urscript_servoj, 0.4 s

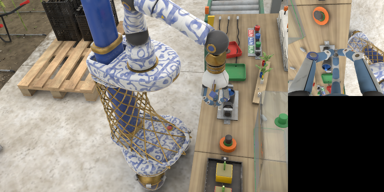R joints 50 34 45 90 -25 67 -170, 526 -156 132, 1 -1 -100, -99 16 -1, 12, tips 0 -14 146, 12 7 146, -13 7 146. Torso joints 513. Base. Camera 841 -833 886, -51 52 -68, 80 58 -15
servoj([0.8650, 0.5861, 0.7813, 1.5703, -0.4437, 1.1622, -2.9668])
rq_move(233)
set_thumb([0.000, -0.014, 0.146])
set_index([0.012, 0.007, 0.146])
set_middle([-0.013, 0.007, 0.146])
set_torso([0.513])
set_base([0.000, 0.000, 0.0000])

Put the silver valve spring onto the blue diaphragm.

servoj([0.7495, 0.5512, 0.8346, 1.6491, -0.4435, 1.1388, -2.9144])
rq_move(255)
set_thumb([0.000, -0.005, 0.142])
set_index([-0.001, 0.000, 0.139])
set_middle([-0.002, 0.001, 0.140])
